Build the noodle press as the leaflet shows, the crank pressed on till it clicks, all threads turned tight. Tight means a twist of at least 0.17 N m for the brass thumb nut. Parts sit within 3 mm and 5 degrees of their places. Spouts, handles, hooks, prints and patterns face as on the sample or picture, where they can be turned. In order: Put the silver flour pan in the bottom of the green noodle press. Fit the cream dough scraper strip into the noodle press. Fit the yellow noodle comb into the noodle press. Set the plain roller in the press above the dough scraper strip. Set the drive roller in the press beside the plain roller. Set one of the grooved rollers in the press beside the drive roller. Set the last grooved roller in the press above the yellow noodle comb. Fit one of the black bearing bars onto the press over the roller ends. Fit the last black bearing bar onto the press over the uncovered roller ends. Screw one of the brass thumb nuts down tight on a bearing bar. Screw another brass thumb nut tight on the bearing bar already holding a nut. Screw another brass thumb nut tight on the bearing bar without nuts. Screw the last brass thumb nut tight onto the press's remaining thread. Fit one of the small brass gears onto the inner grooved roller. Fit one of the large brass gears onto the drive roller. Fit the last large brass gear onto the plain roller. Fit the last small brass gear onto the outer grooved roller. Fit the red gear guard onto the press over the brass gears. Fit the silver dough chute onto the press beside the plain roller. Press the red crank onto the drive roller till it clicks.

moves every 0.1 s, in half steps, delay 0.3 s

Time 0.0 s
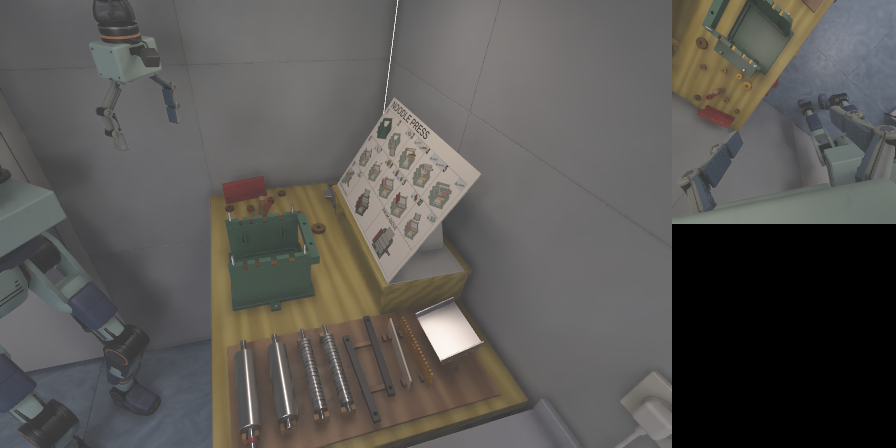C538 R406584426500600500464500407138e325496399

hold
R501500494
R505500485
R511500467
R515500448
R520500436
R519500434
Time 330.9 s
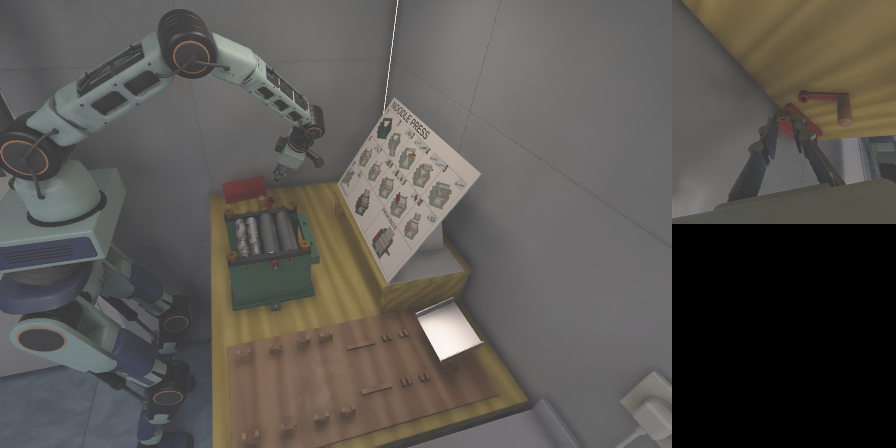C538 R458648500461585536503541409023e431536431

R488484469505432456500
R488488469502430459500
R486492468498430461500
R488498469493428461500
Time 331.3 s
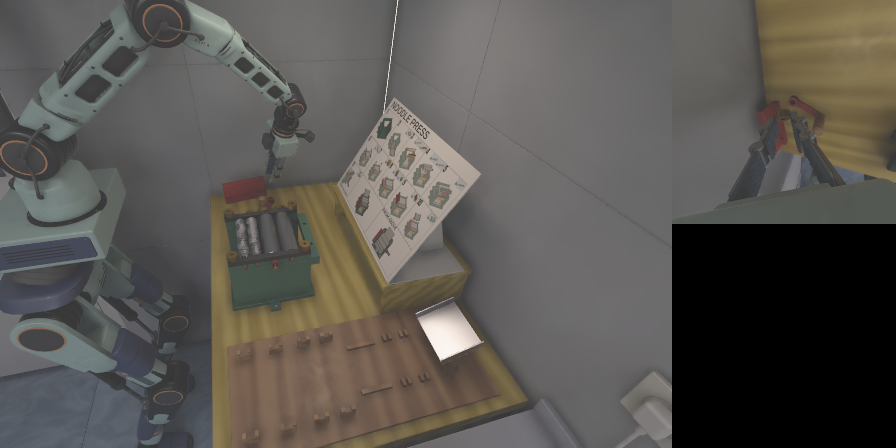C538 R455644494477594526560535428023e422524428

R488500469491428464500
R488498469488426467500
R489498468484426469500
R486500468481426470500
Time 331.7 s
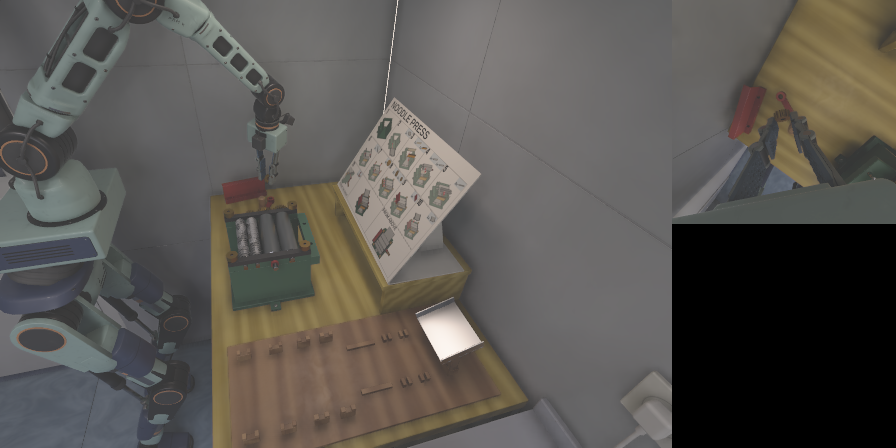C538 R453643488492598515593513464023e416518427

R486500468479428473500
R486500468475428475500
R489500468471428478500e470486515
R488500469468428480500
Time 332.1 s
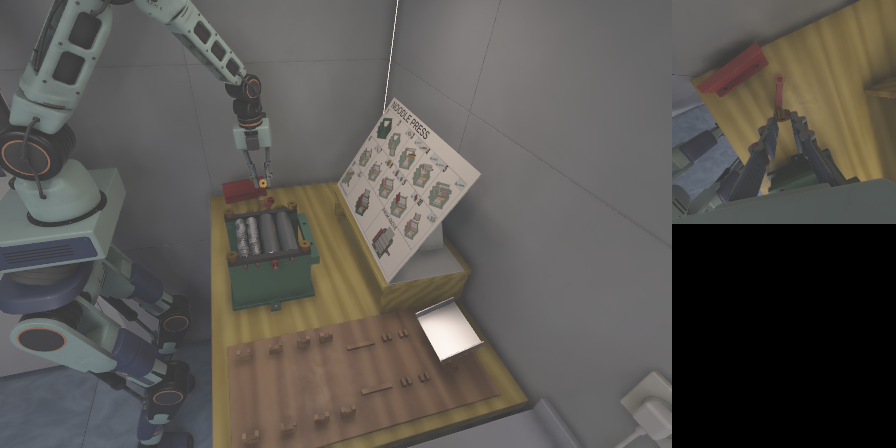C538 R450643480512599502596488527023e405510430

R488498469465428481500
R489498468463430484500
R488498467459432487500
R489500468456434487500
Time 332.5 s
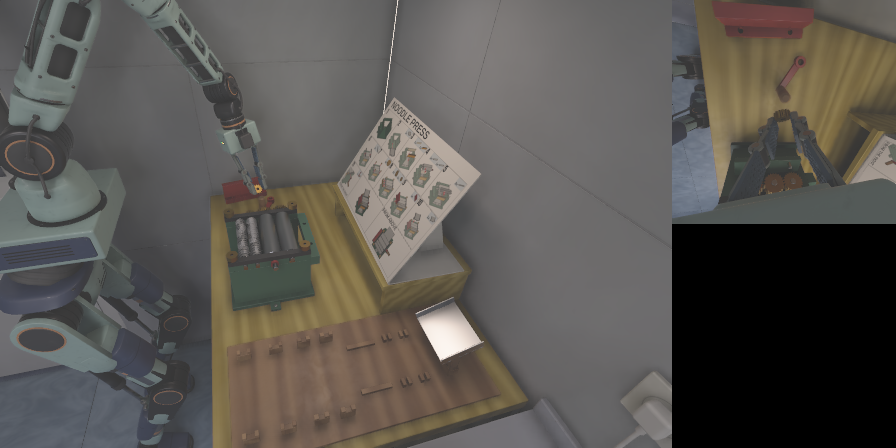C538 R448642473529595490565488575023e399507433

R488500469452434490500
R488498469450438493500
R488498469448438494500
R486500468444440496500
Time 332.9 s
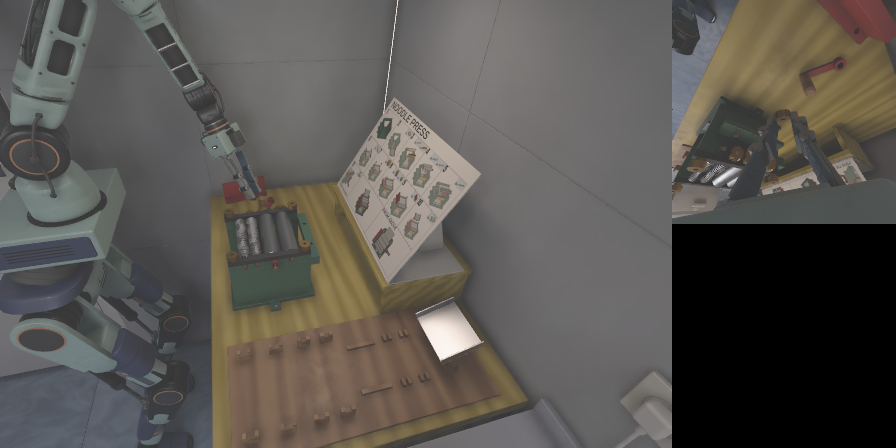C538 R445642466545587479519513597023e395507438

R486500468443444498500
R488498469440446499500
R488498469438448502500
R489500472434452504500
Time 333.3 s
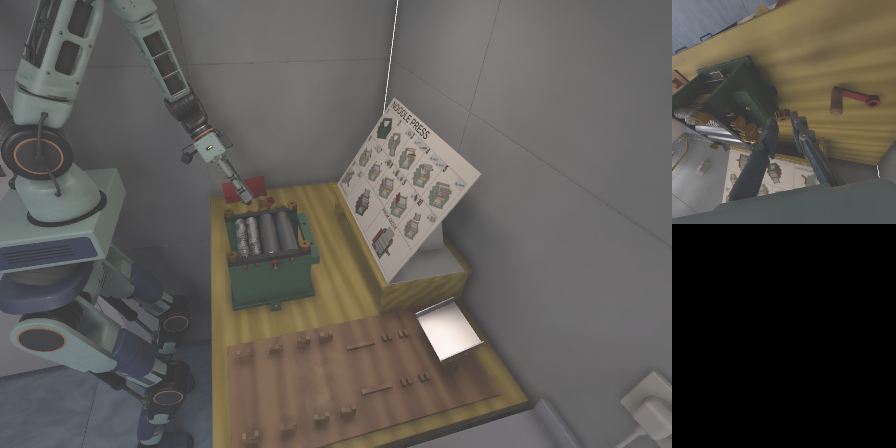C538 R442642460560574469477552582023e395510446

R490500475434456504500
R490498478431458505500
R490498478433462506500
R495498478445472506500
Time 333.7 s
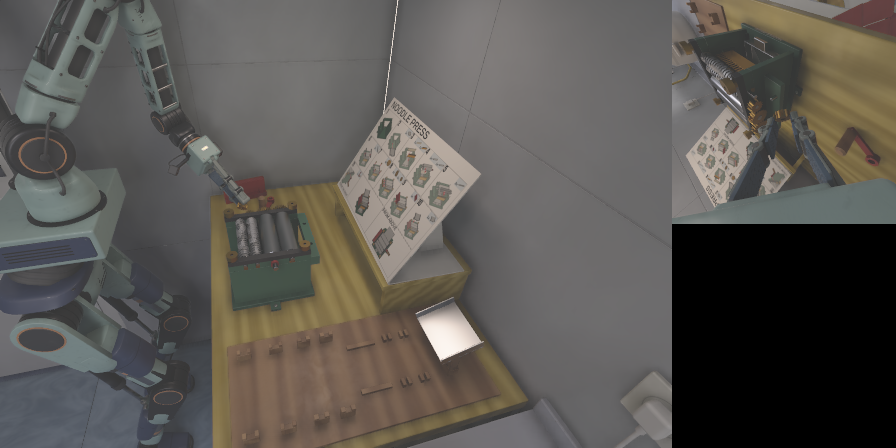C538 R440641454571559461453581536023e396516456

R500500477459480506500e512530526
R504500474477490503500
R504500474490496501500
R502500485497500501500
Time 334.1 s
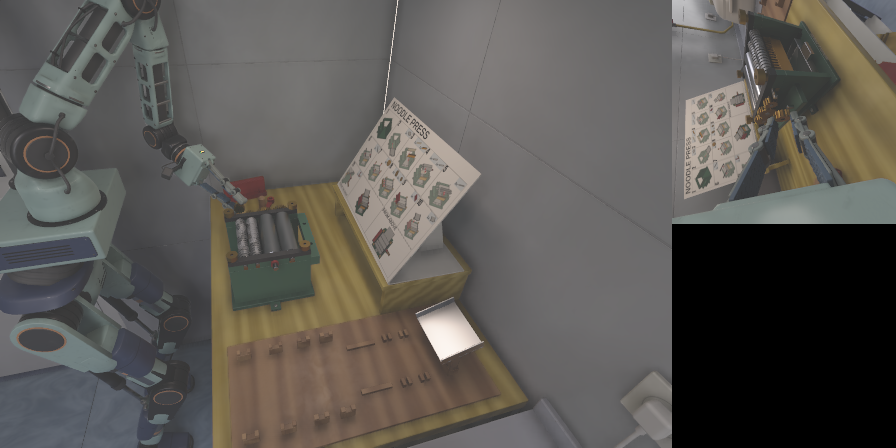C538 R439641449578544456446583488023e398524465

hold
hold
hold
hold
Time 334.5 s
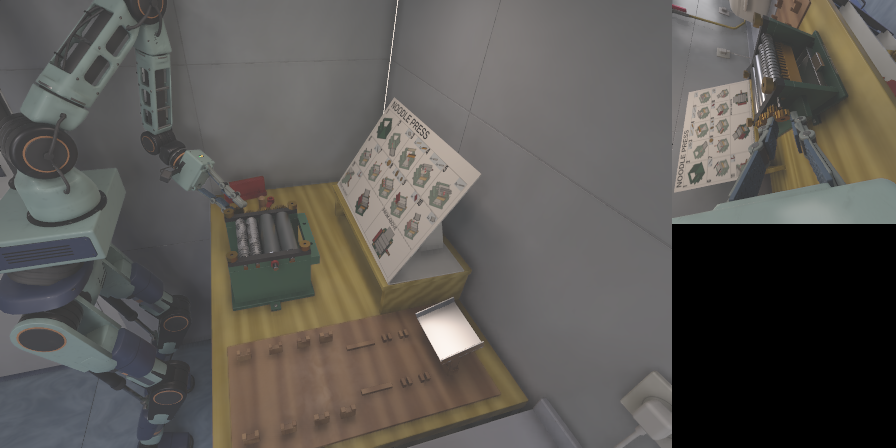C538 R440641446579543455446583483023e399525466

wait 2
R502500497
R505498491
R505498489
R505500489
R503500490
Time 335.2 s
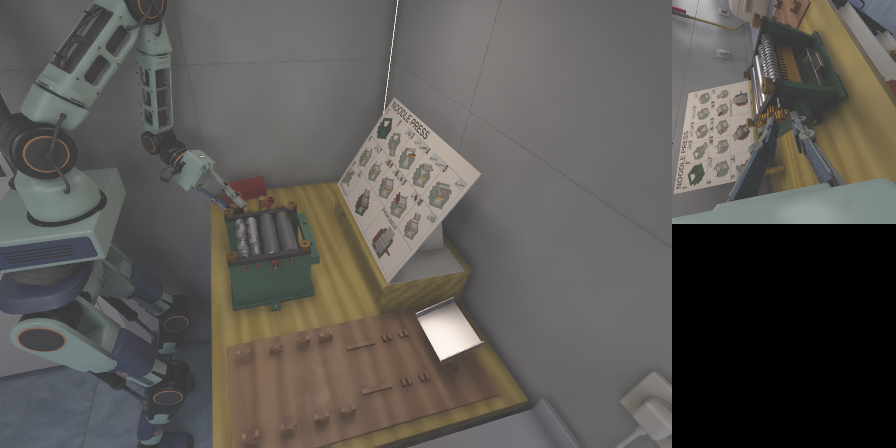C538 R440641445579543455446583484023e399525465

R503500490
hold
hold
hold
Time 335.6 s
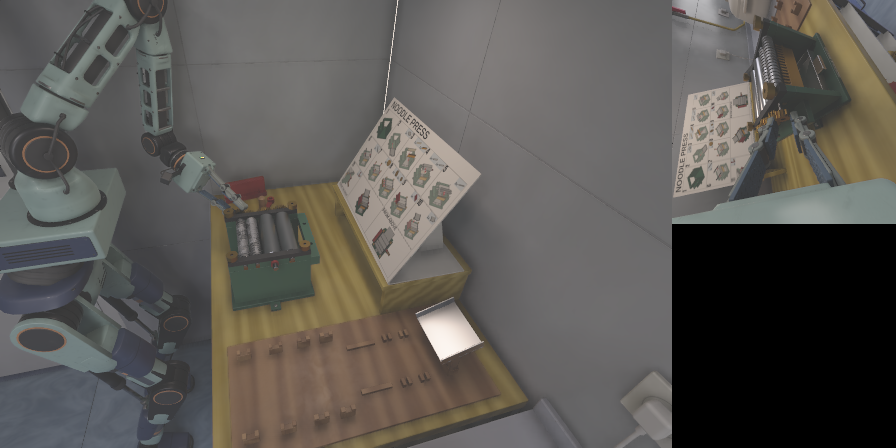C538 R441641442579543455446583484023e400525464

R500500496
R502500492
R503500490
R502498492
R501498494
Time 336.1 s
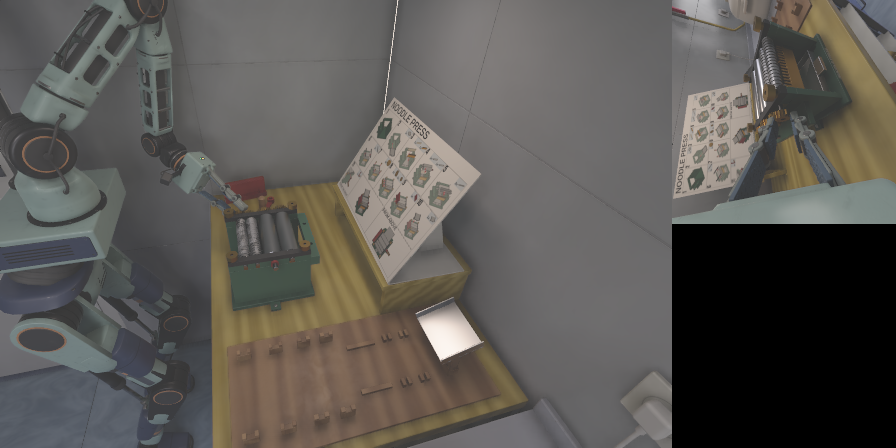C538 R441641442579543455446583484023e400525464

hold
hold
R500500500
hold
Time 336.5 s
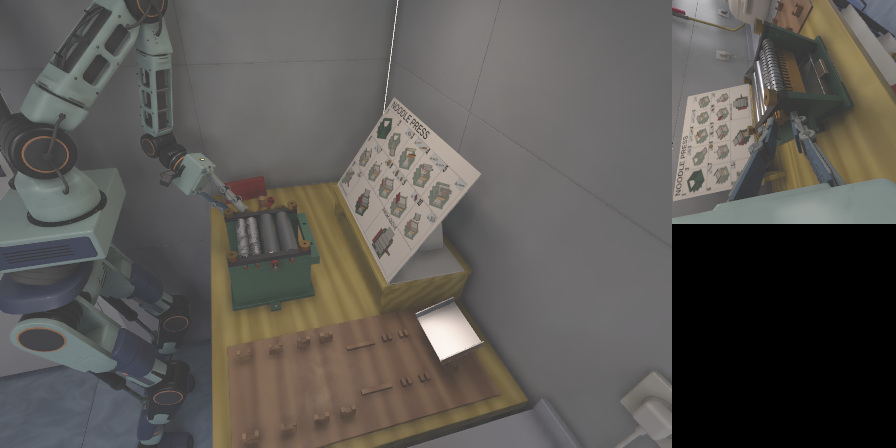C538 R442641440579543456446582484023e400524463

hold
R500500500500500500510
R500500500500500500504
hold
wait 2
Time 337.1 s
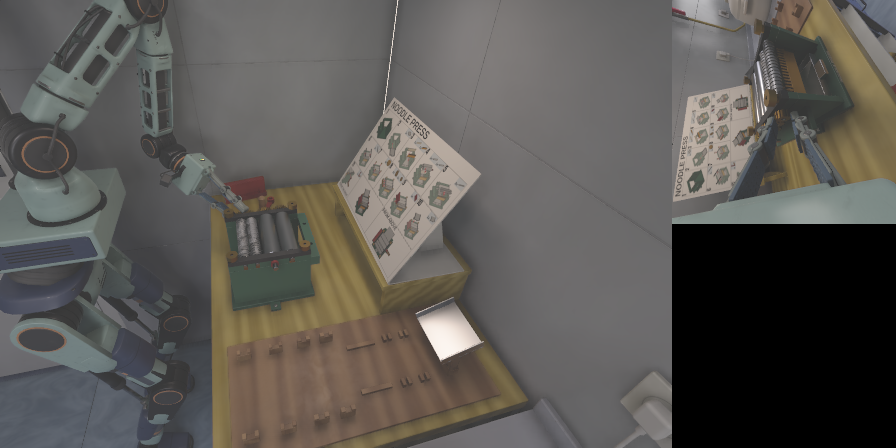C538 R442641440579543455446583484031e400525464

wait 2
R490494505
R480488514503500502500
R476488520515504507500
R477490523526508511500
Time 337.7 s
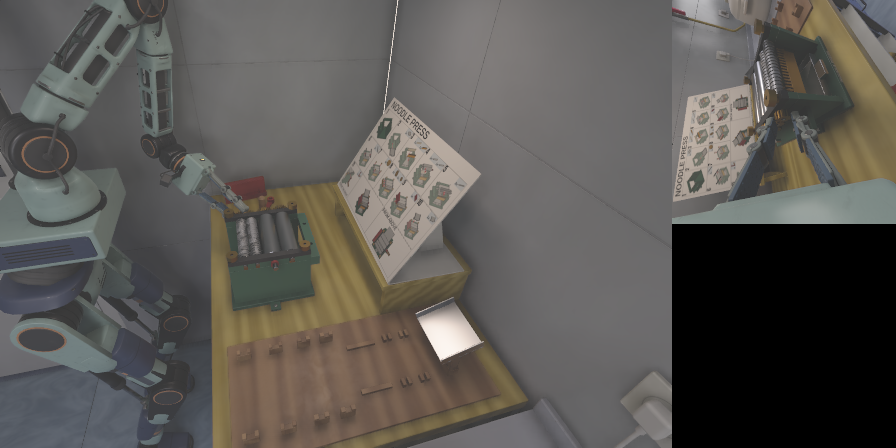C538 R441640440579543455446582484027e400524464

R484496526539514517500
R490502529548520522500
R491506534550524526500
R490506543547526526500
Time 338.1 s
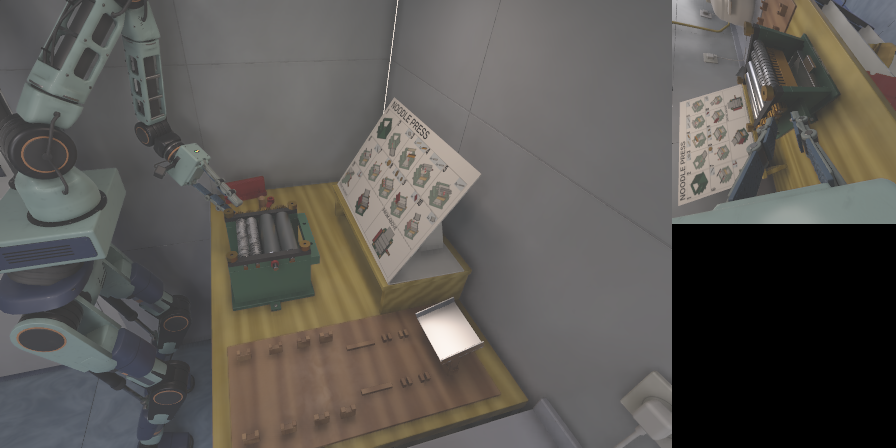C538 R436638445572557460439579502027e395514454

R489506552546528528500
R487508560545530530500
R485510571542530530500
R483514581540532531500
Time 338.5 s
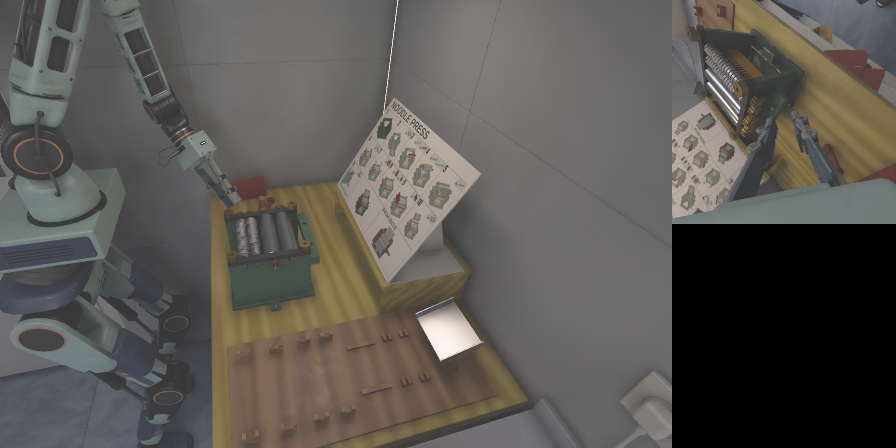C538 R434640454552581473430559541027e389504437

R483516593537532532500
R480516598531530533500
R477518603529530534500
R477518603525528532500
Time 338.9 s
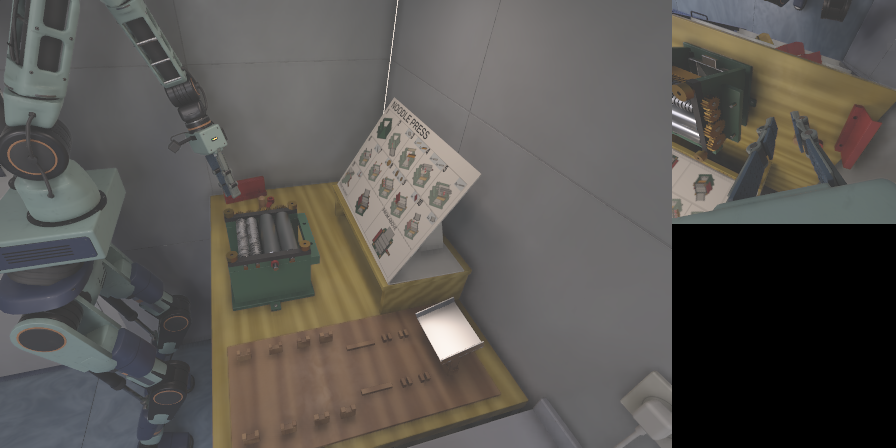C538 R430643471527596490434526570027e392504432

R480516595522526530500
R482514580517522527500
R486512554512516519500
R490508531507510511500
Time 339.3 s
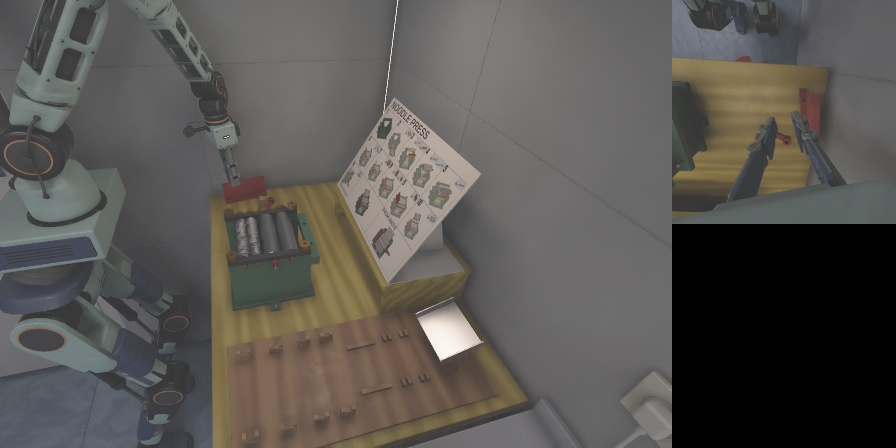C538 R426646491506600504446500584027e403509433

R494504513504504505500
hold
hold
R500500500
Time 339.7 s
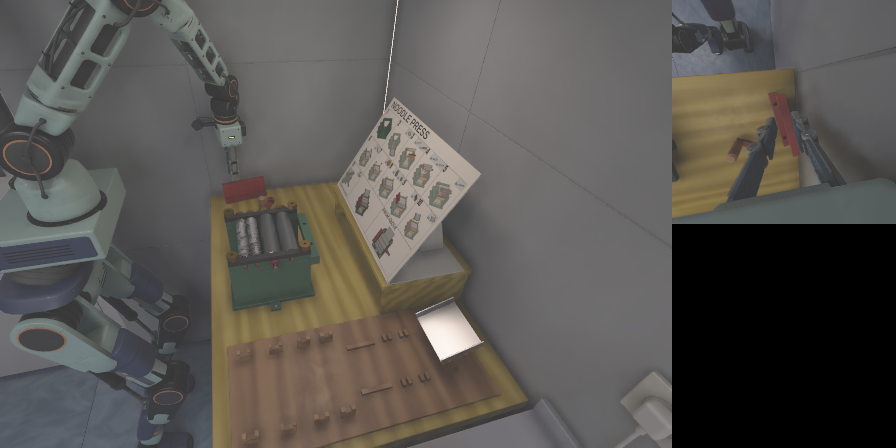C538 R424648502495599511456488589027e412516434

hold
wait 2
R500512500
R499524502
R498530503
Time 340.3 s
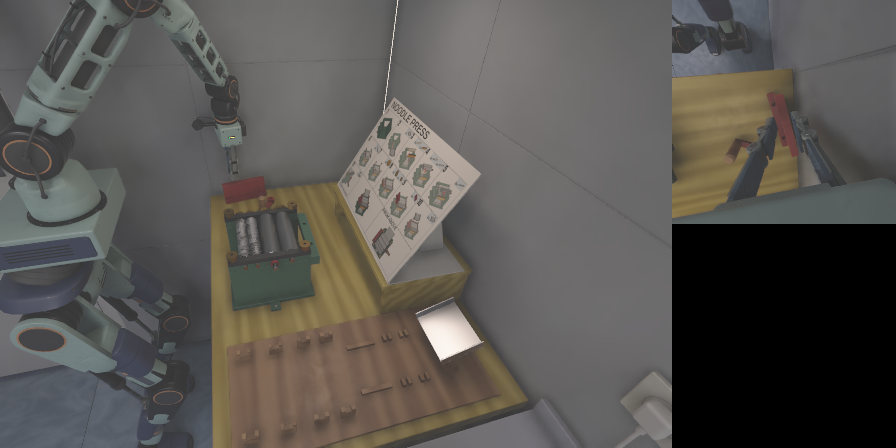C538 R424648502495599511456487589027e412516434

R497530505500502500500
R498528503
R499522502
R499512502
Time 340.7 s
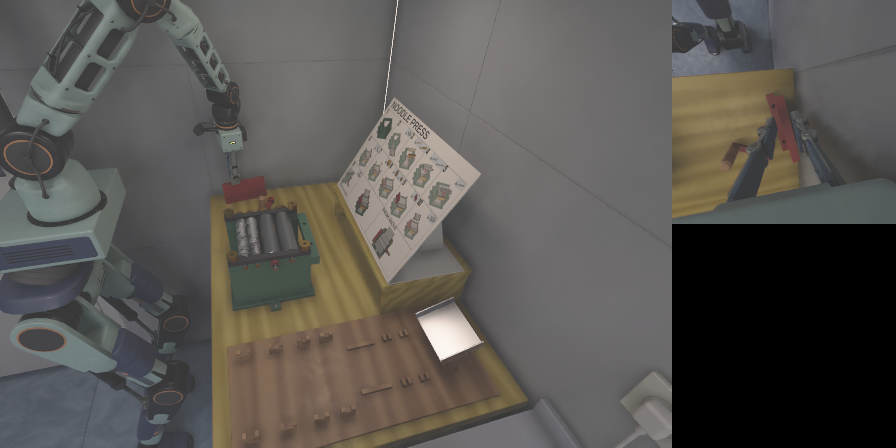C538 R423654502494599511456487589027e414519437

hold
hold
R500500500500500500479
hold
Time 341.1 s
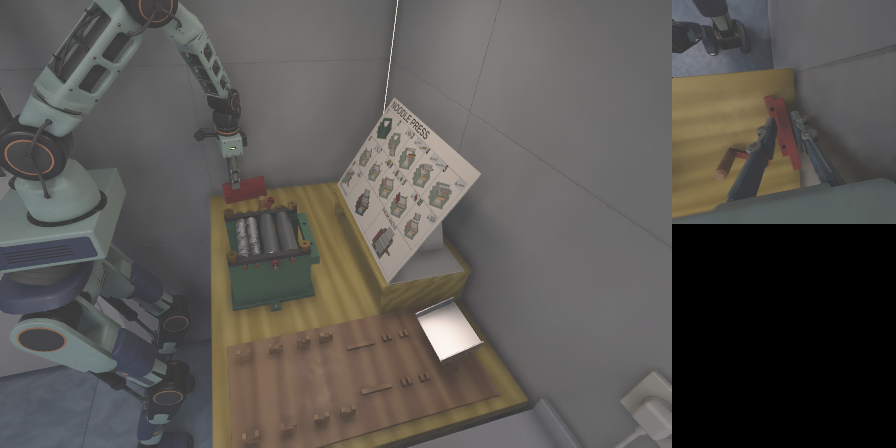C538 R423657503494599511457487589027e415521439

hold
hold
hold
hold
hold
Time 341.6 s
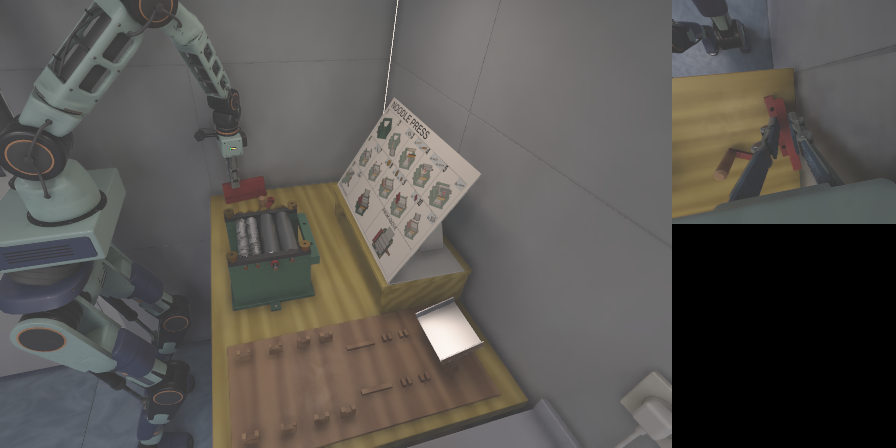C538 R423657503494599511457487589017e415521439

hold
R501488494
R505476489
R505464484500506500500
R506454483497518501500
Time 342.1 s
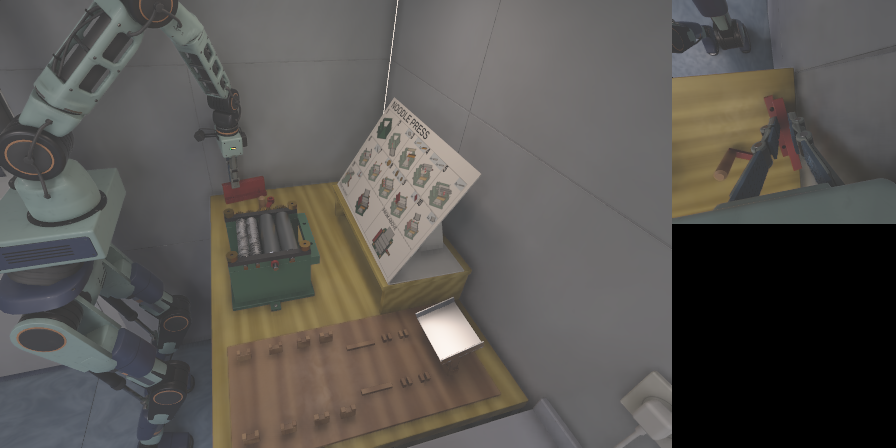C538 R423657503494599511457487589017e415520438

R507450485496534502500
R507452488495546504500
R507456488492552505500
R508458491493554503500
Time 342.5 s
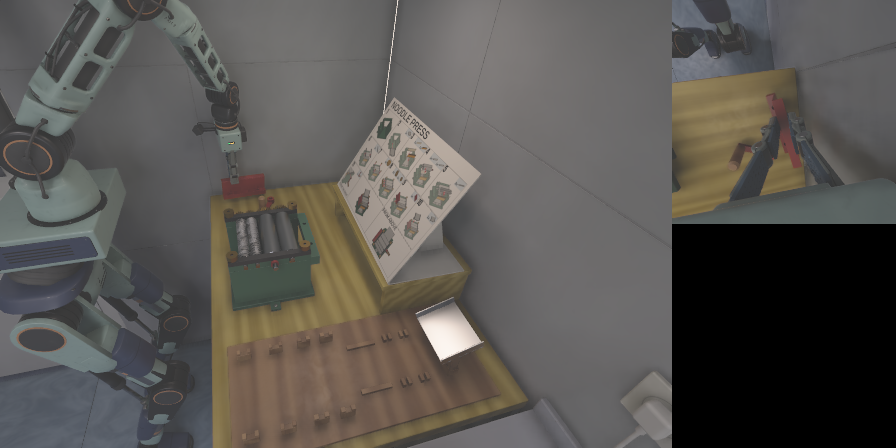C538 R424649499495599511465488593016e410515433

R507458492492554502500
R508456491492554502500
R508456491495554501500
R506456490495554501500
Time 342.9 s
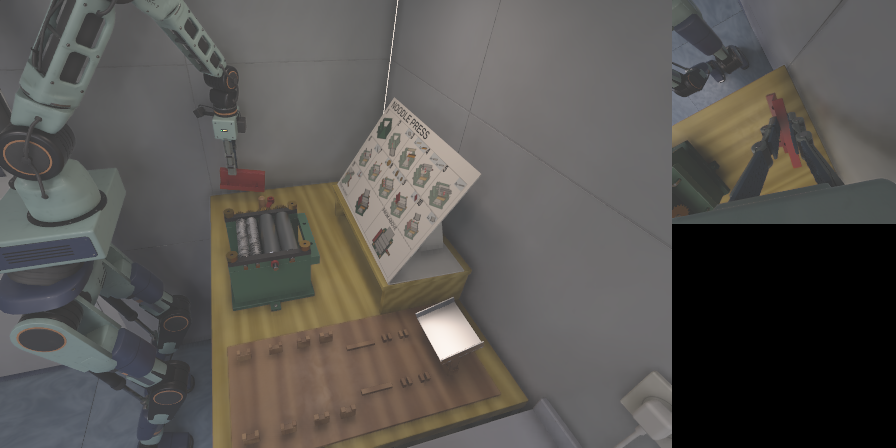C538 R426640497495600508499492600016e405511432

R507456488493554500500
R509460489493554500500
R510462487495554501500
R510464483496554500500
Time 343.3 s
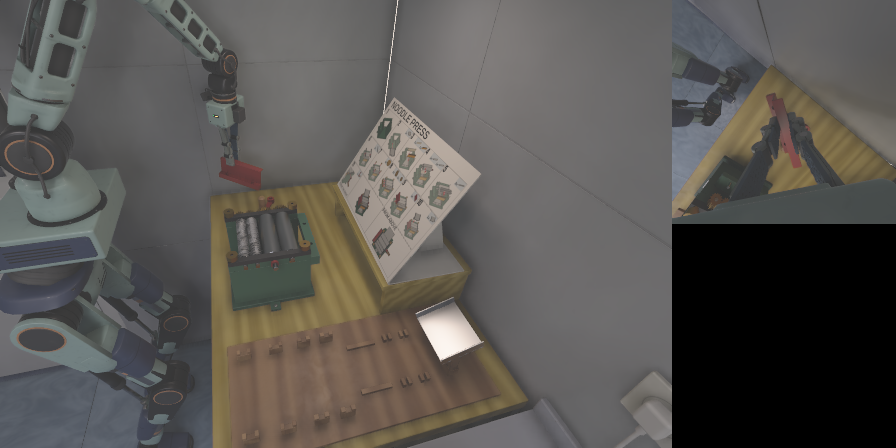C538 R427630495497600505545497589016e395505432

R514468481494554499500
R516472477494554499500
R520476475494554499500
R520480470494554499500
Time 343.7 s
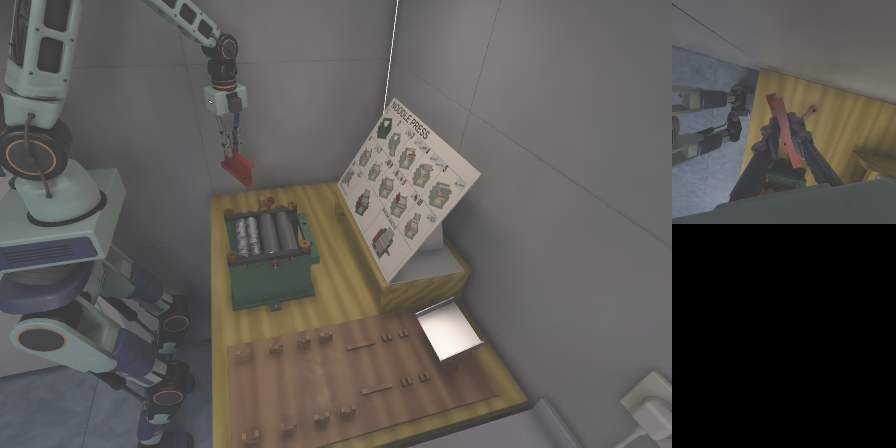C538 R429622492498600502577500564016e390502430

R523486467495554497500
R527490463495554497500
R529494457495554497500
R531498456495554497500
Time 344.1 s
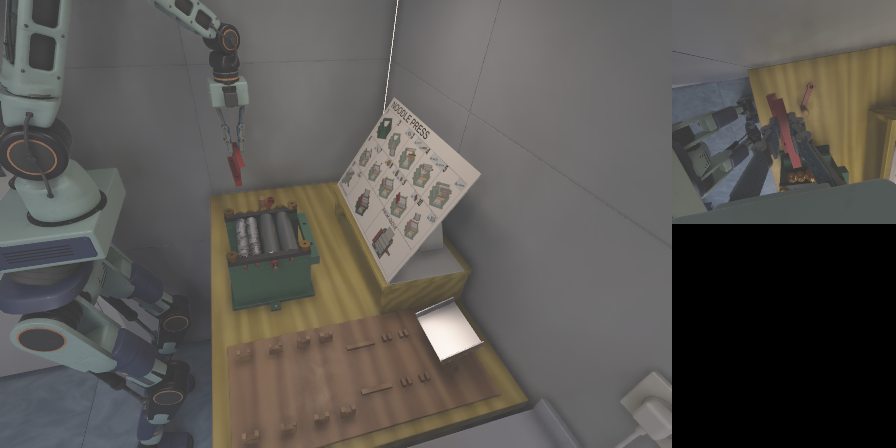C538 R434617486499600498596501527016e386501429

R535504451495554497500
R538508448493552496500
R540510445494554494500
R539510444495554492500
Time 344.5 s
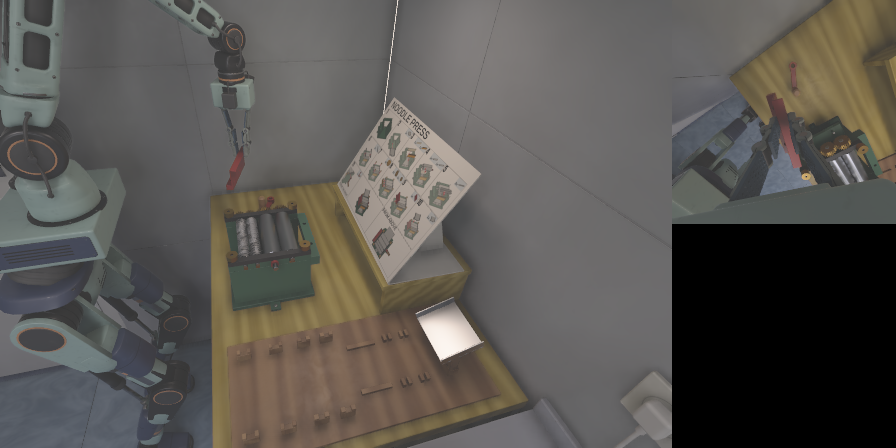C538 R440616477500600495599499486016e386501428

R537510443496554495500
R538510446496554495500
R539510447497554493500
R539510447495554492500
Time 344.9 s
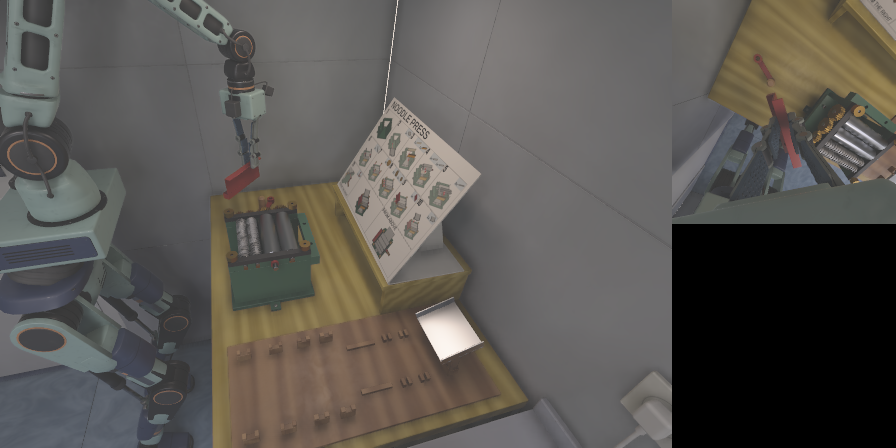C538 R448619465502600492585494448016e388501427

R539508444495554492500
R537510447498552492500
R531514456498544492500
R525518466497534493500
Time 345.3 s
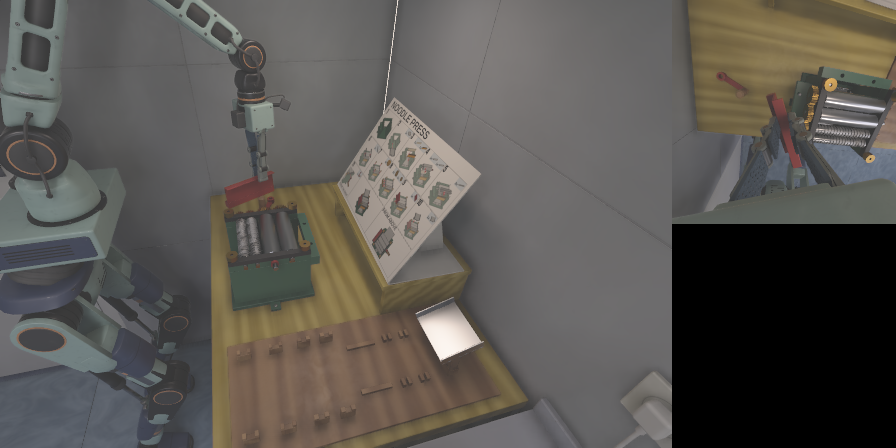C538 R457621453503599488557489418016e392503427

R514522481498520496500
R506522490498508499500
R503512495
hold
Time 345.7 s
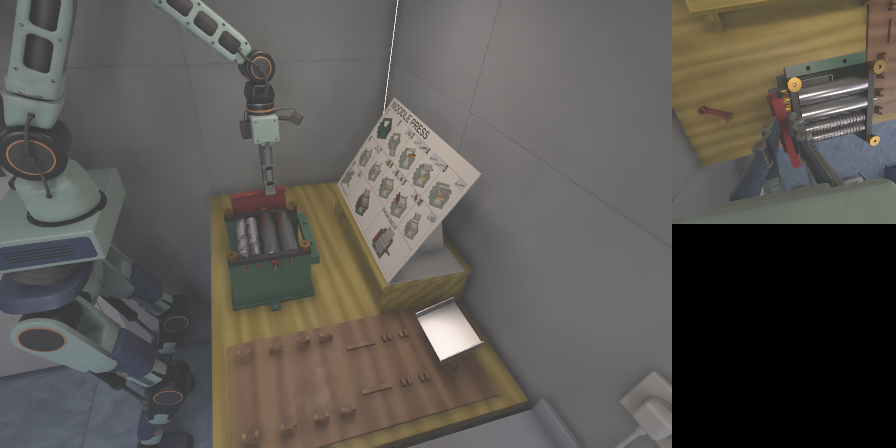C538 R463625444504599487529486405016e395504428

hold
R499498497
hold
hold
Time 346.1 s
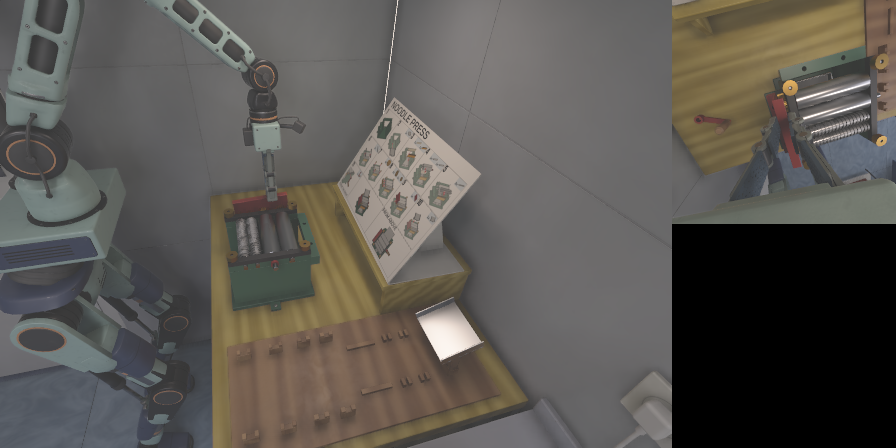C538 R464627444504599487527486405016e396505428

hold
R500498496502500504500
R499498495510500506500
R499498495512498507500
R498498499512500507500
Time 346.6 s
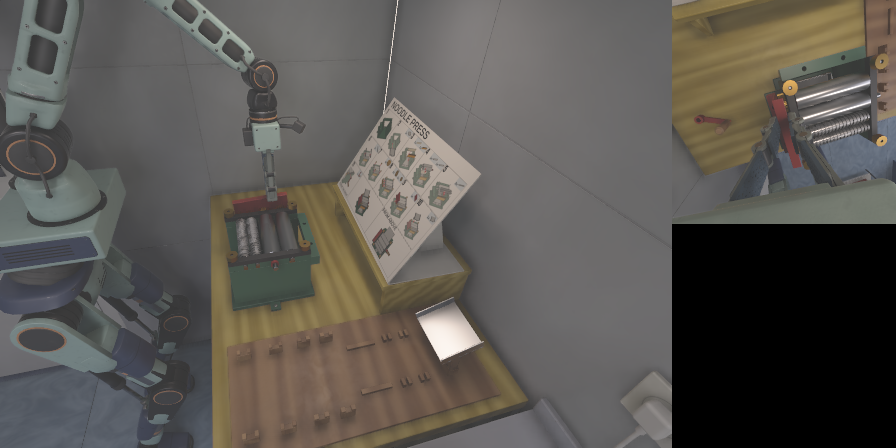C538 R464627444504599487527486405016e396505428

hold
R500498500503500502500
hold
hold
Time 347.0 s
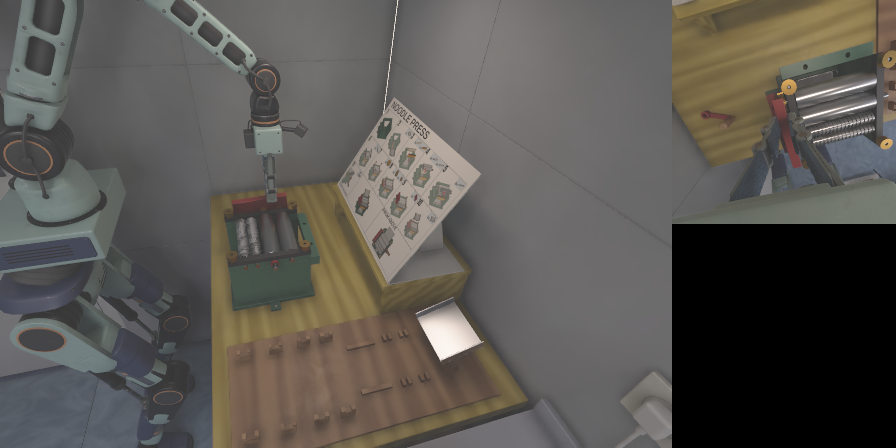C538 R464627443499600496527496404016e398505425

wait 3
R498502499501500503500
R497508501500500504500
R499510502500500504500
R499508502
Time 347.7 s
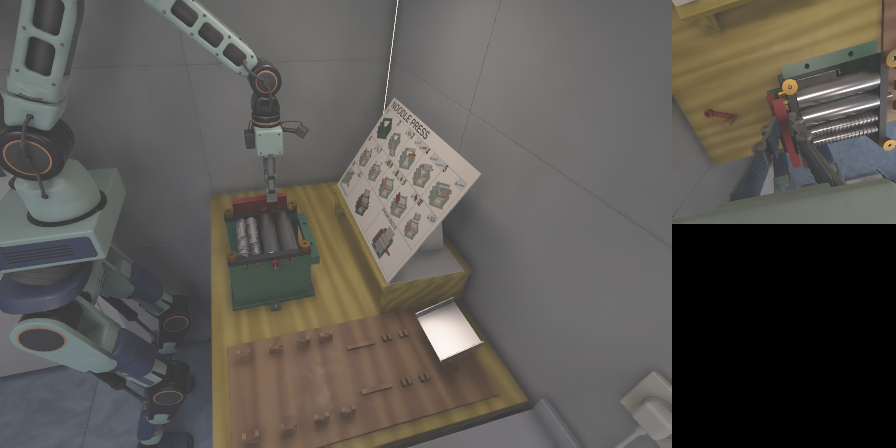C538 R463627443498600496527497404016e398505424

R500506500
R500506500
hold
R500500500
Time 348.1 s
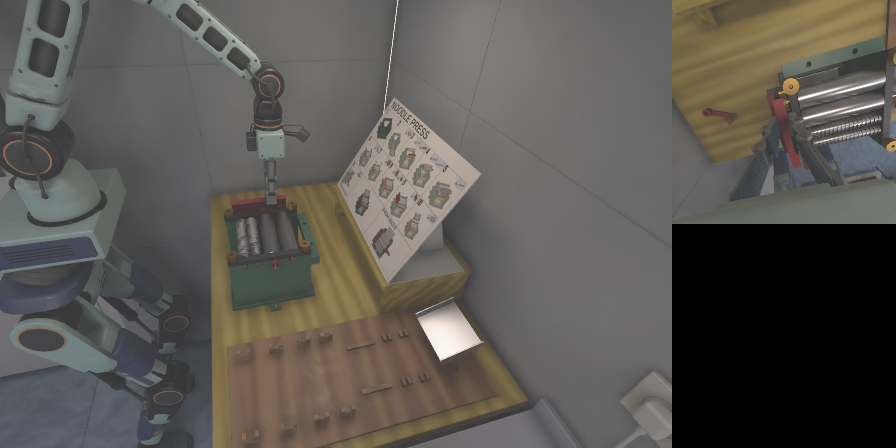C538 R463629443496600496527498404016e400506425

hold
hold
R498502499
R498506499
R500510500
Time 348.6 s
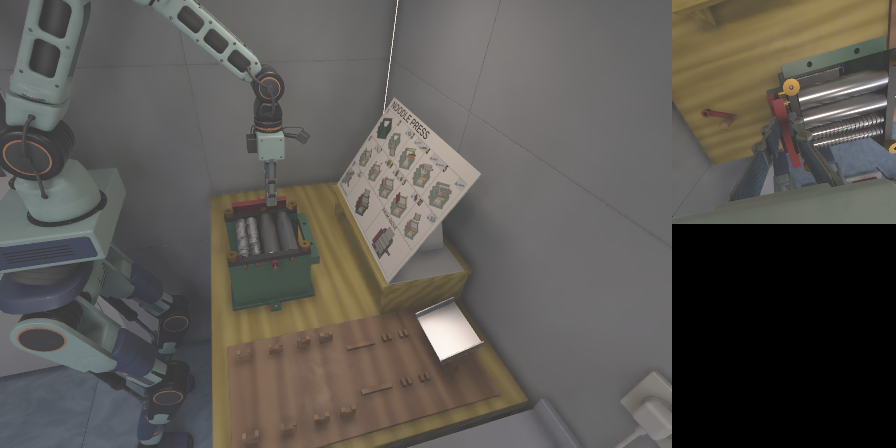C538 R463630443496600496527498404016e401506425

R500510500
hold
hold
hold
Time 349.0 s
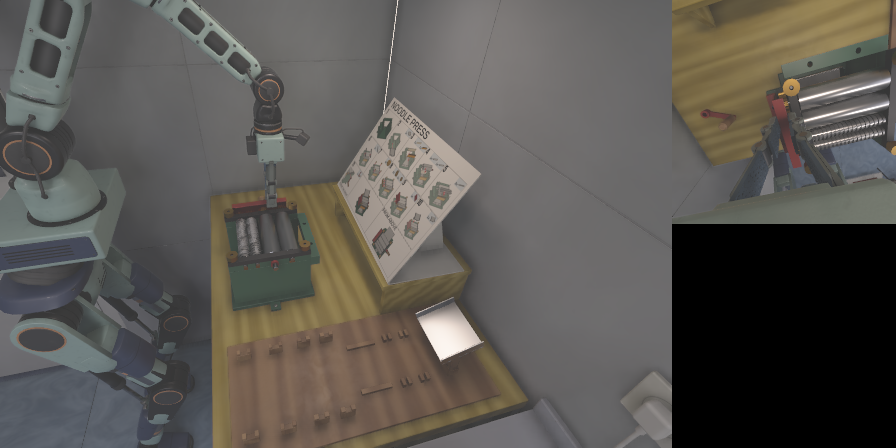C538 R463632443496600496527498404016e402507425

R498500499500500500510
R498500499500500500507
hold
hold
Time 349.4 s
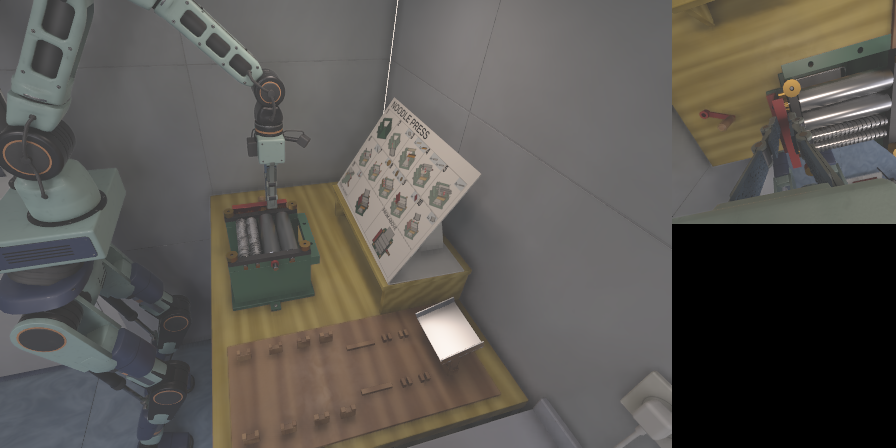C538 R463633443496600496527498404017e402507425

hold
hold
R502490501
R502478501
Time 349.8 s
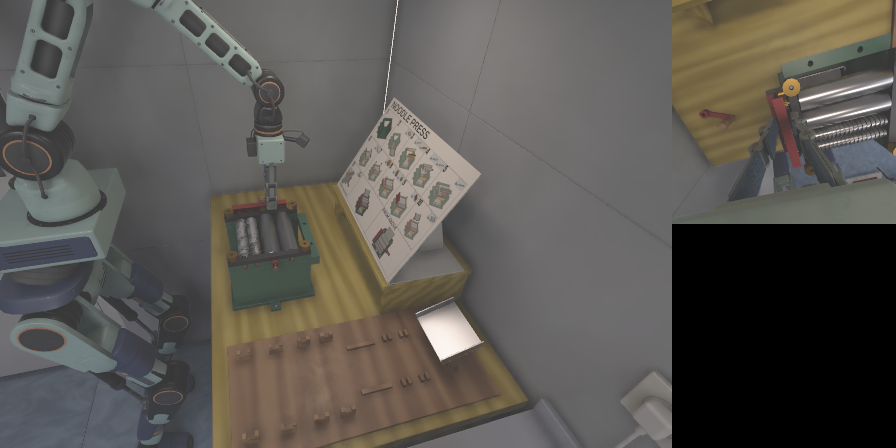C538 R463633443496600496527498404024e402507425

R500462500
R500452500
R502458501
R500474500
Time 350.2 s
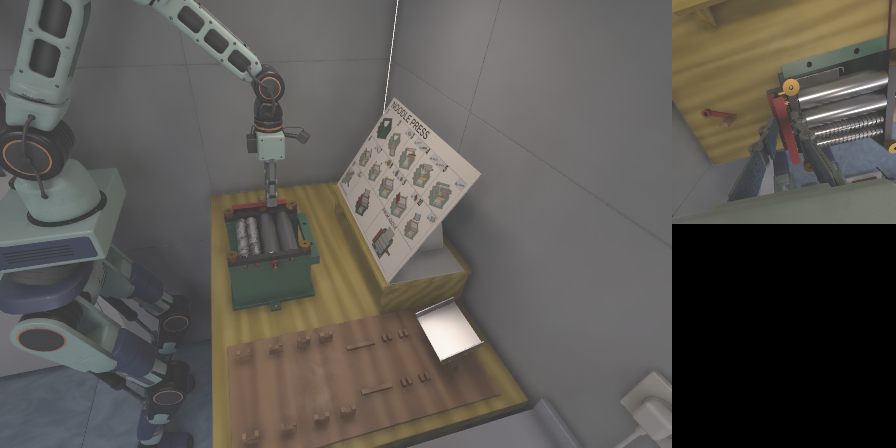C538 R463628443496600496527498404024e399506425

R500488500
hold
hold
hold
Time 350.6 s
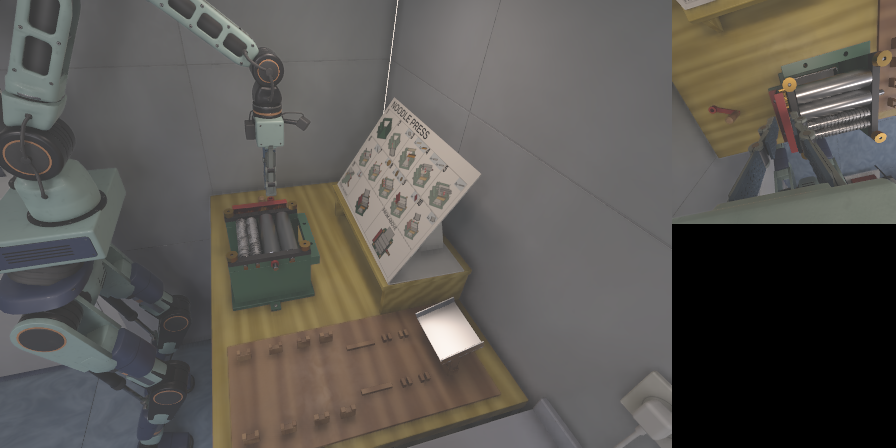C538 R463621443496600496527498404024e396504424

B500499500
B500496500
B500491500
B500486500
B500482500
